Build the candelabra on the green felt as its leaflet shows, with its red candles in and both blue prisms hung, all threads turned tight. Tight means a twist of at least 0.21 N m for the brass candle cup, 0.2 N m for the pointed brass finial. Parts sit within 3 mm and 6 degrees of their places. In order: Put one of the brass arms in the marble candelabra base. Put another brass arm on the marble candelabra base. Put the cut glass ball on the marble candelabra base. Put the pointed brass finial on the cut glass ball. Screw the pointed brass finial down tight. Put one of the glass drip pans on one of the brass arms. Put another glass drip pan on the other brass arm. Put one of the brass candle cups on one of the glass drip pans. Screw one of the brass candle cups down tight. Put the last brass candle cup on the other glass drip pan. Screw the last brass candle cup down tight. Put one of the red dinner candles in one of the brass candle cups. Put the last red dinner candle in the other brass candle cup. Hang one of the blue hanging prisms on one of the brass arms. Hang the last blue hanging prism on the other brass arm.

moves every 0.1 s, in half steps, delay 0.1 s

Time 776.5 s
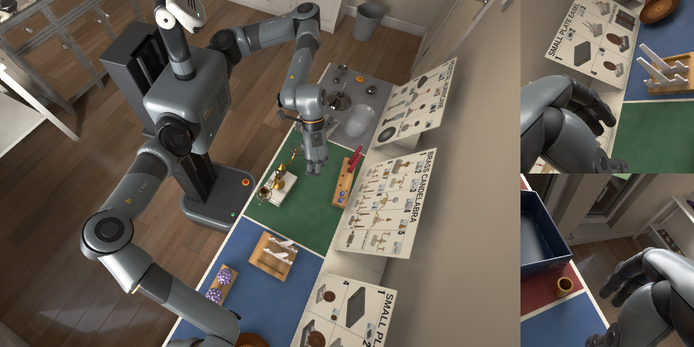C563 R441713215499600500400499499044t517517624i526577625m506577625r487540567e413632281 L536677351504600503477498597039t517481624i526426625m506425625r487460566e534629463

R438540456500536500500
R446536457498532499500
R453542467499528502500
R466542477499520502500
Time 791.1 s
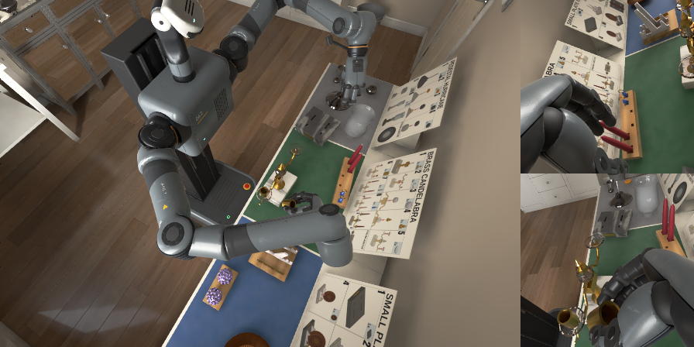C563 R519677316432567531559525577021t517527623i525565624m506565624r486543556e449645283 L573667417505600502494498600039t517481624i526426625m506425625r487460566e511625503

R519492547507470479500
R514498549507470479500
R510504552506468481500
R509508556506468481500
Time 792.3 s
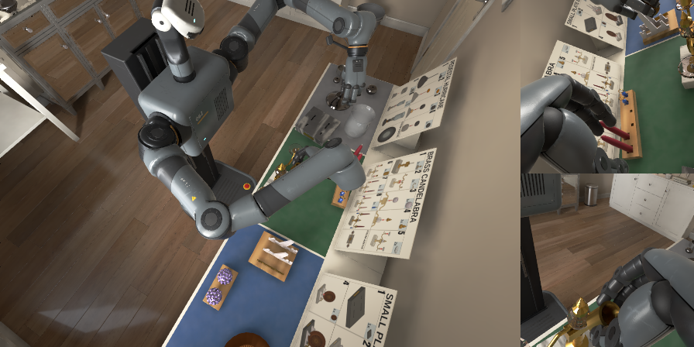C563 R526682350457590501497497600021t516527624i525565624m506565624r486543556e468651295 L573667417505600502494498600039t517481624i526426625m506425625r487460566e511625503

R504512556506468481500
R502512555505468483500
R502512555505468483500e525502528
R505514554506468481500e523500527
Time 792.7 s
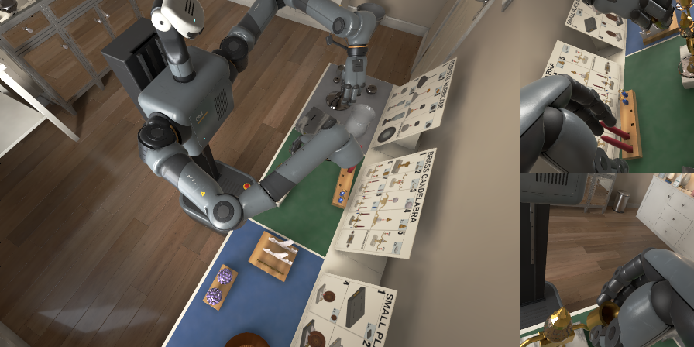C563 R527685363470595496472495596021t516527624i525565624m506565624r486543556e474654301 L573667417505600502494498600039t517481624i526426625m506425625r487460566e511625503

R503512554506468481500t502511497
R502512555505468483500
R503512554505468483500
R503512549507472483500
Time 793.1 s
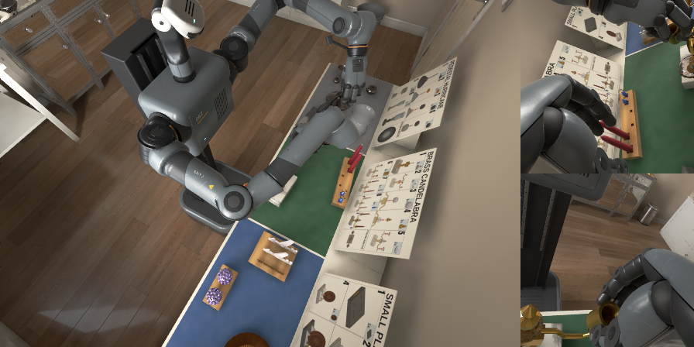C563 R529688375485599495449497586021t517527623i525565624m506565624r486543556e480654308 L572667417505600502494498600039t517481624i526426625m506425625r487460566e511626503

R502512542506476485500
R500520530503480488500
R499528522501486492500
R500532511502492496500
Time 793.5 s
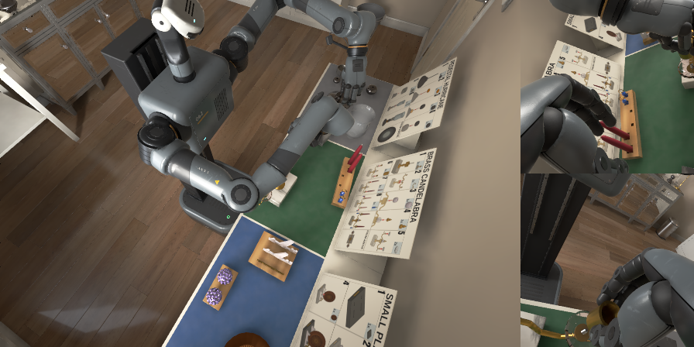C563 R529692383496600497434500575021t517527623i525565624m506565624r486543556e483656314 L572667417505600502494498600039t517481624i526426625m506425625r487460566e511626503

R501528503
R501516498
R498504499
hold
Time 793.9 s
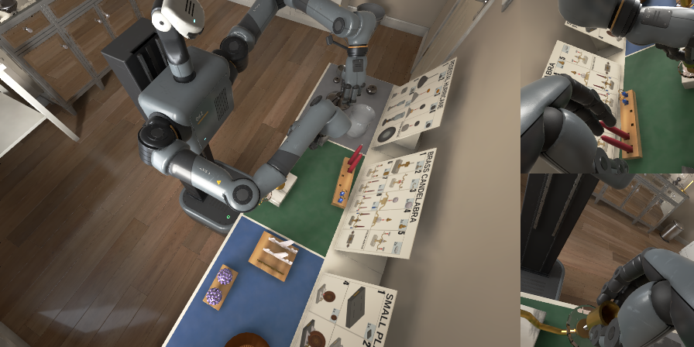C563 R530697384497600497433500574021t517527623i525565624m506565624r486543556e483659315 L573667417505600502494498600039t517481624i526426625m506425625r487460566e511626503

hold
hold
hold
R501502498
R502506496501502498500
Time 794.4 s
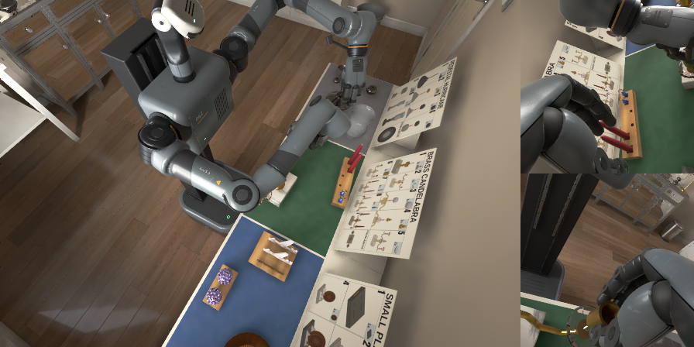C563 R529697384497600497433500574021t517527623i525565624m506565624r486543556e483659315 L573667417505600502494498600039t517481624i526426625m506425625r487460566e511626503

R500508496
R500508496501502498500
R501506498
R500506500
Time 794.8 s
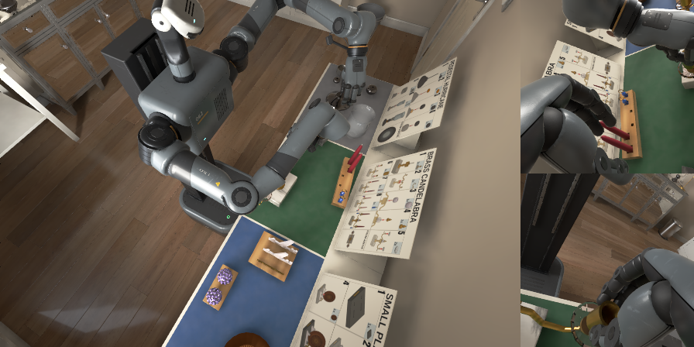C563 R530699383498600498434500575021t517527623i525565624m506565624r486543556e483660314 L572667417505600502494498600039t517481624i526426625m506425625r487460566e511626503

R498506499e499496497
R498506499
R500506500
R500506500
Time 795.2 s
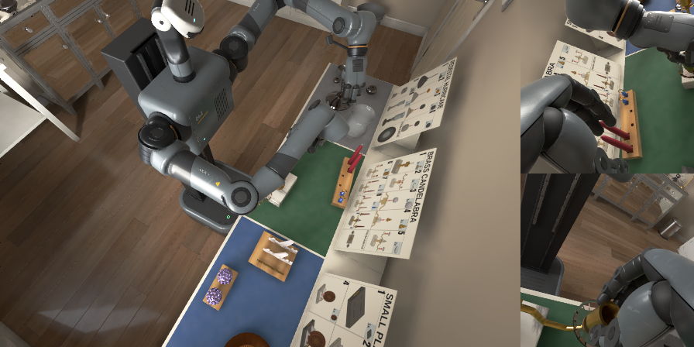C563 R530701383498600498434500575021t517527623i525565624m506565624r486543556e482660313 L572667417505600502494498600039t517481624i526426625m506425625r487460566e511625503

R500504500
R500504500
R500498500
R500498500
hold
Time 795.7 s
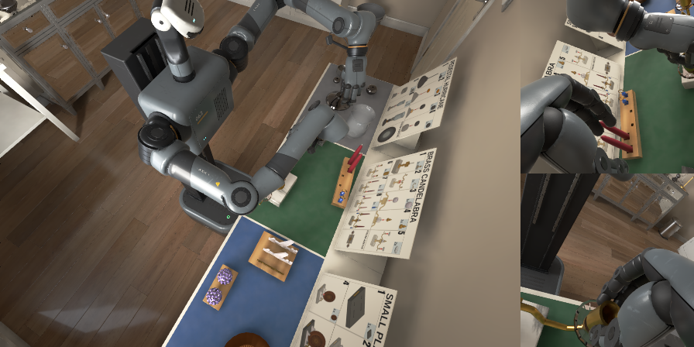C563 R530701383498600498434500575021t517527623i525565624m506565624r486543556e482660313 L572667417505600502494498600039t517481624i526426625m506425625r487460566e511625503

hold
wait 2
R499500502498522499500
R499500502499546497500
R497500501499572497500
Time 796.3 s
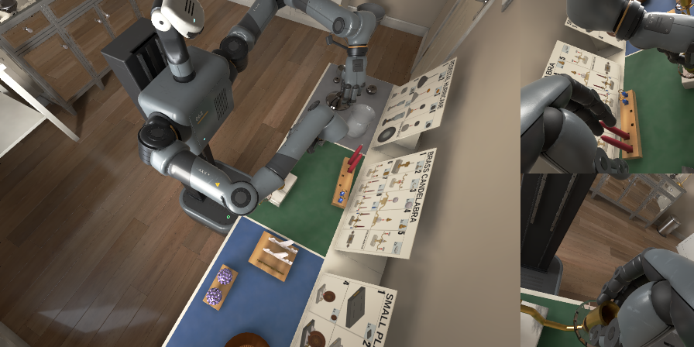C563 R530701383498600497439501579021t517527623i525565624m506565624r486543556e482661312 L573667417505600502494498600039t517481624i526426625m506425625r487460566e511625503

R497500501499592497500
R499500502500600496500e441496434
R499500502500600496500
R497500501500602496500t500511497
